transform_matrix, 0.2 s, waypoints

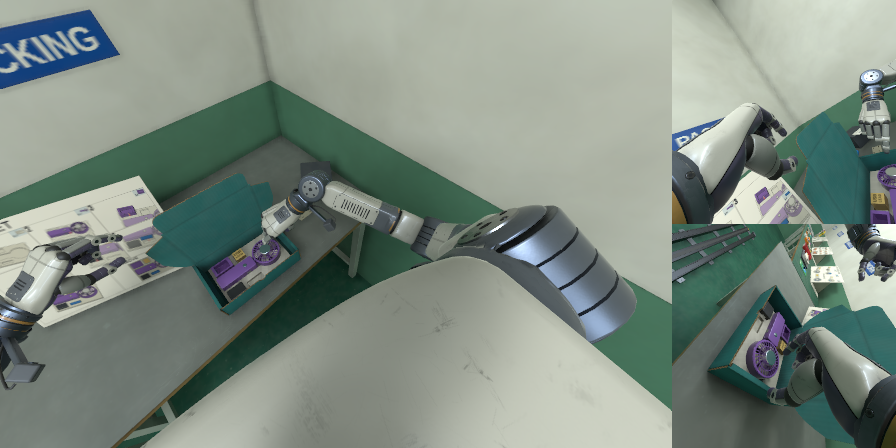R 510 -117 905, 35 12 -93, -7 99 10, 39, tips 15 9 125, 15 84 125, 6 43 74, -10 40 66, -21 39 59. L 539 183 1102, 41 -71 -58, -29 50 -82, 22, tips 15 -21 124, 15 -73 125, 7 -44 74, -10 -40 66, -21 -39 59. Base. Camera 107 -42 1518, 45 -33 -83, -60 -80 0
right matrix: -0.936 -0.071 0.345 0.510 -0.033 0.993 0.115 -0.117 -0.351 0.097 -0.931 0.905; gripper: 0.039; thumb: 0.015 0.009 0.125; index: 0.015 0.084 0.125; middle: 0.006 0.043 0.074; ring: -0.010 0.040 0.066; little: -0.021 0.039 0.059
left matrix: -0.865 -0.293 0.408 0.539 -0.502 0.500 -0.706 0.183 0.003 -0.815 -0.579 1.102; gripper: 0.022; thumb: 0.015 -0.021 0.124; index: 0.015 -0.073 0.125; middle: 0.007 -0.044 0.074; ring: -0.010 -0.040 0.066; little: -0.021 -0.039 0.059
base: 0.000 0.000 0.000

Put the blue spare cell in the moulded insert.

right matrix: -0.891 -0.064 0.450 0.544 -0.020 0.995 0.101 -0.169 -0.454 0.081 -0.887 0.898; gripper: 0.040; middle: 0.006 0.044 0.073; ring: -0.010 0.040 0.065; little: -0.021 0.039 0.060
left matrix: -0.865 -0.293 0.408 0.539 -0.502 0.500 -0.705 0.183 0.003 -0.815 -0.580 1.102; gripper: 0.023; thumb: 0.015 -0.022 0.124; index: 0.015 -0.072 0.125; ring: -0.010 -0.041 0.066
